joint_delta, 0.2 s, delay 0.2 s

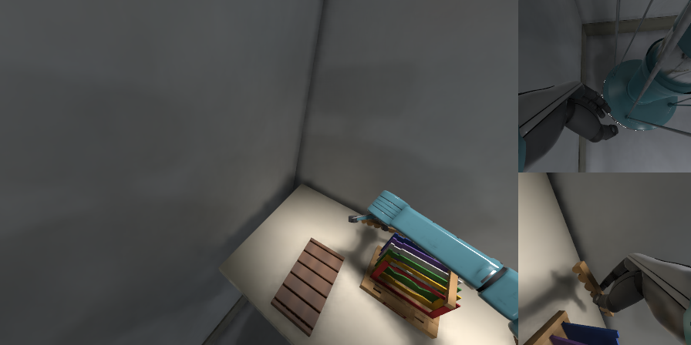R joints 49 37 -58 83 9 -80 52, 565 -351 869, -7 -40 -91, 96 -29 6, 3, tips 15 33 124, 16 57 125, 7 44 65. L joints -38 31 -20 89 40 -34 6, -1 238 612, -60 -28 -75, -80 14 58, 26, tips 15 -26 125, 22 -67 125, 4 -67 125. Torso joints 360. Base. Camera 134 12 1425, 75 11 -66, 14 -99 0

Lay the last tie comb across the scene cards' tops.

R498610513648582565375497t501507498i501493498m500500499 L500500500500500500500499t500500500i501500500m500501500 B500500500
